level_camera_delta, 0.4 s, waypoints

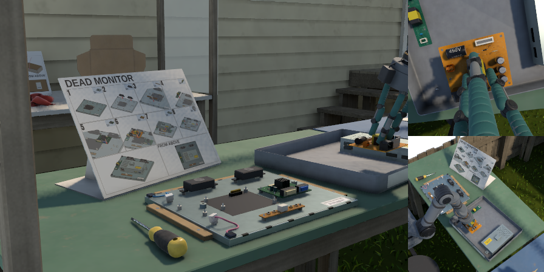R 462 257 1272, -24 93 27, 32 -18 93, 34. Base. Camera 362, 0 20 98, 100 0 0

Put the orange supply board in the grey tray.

R554520538500499499488 B500500500
